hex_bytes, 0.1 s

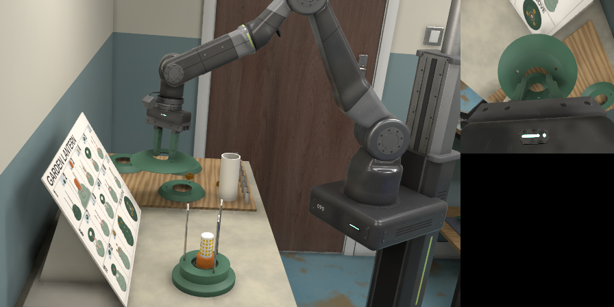R -130 509 1381, -5 99 -9, -89 0 45, 36. Base. Camera 1478, 3 34 94, 100 -9 0

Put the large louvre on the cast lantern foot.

8756D078E7F5802807977800800800
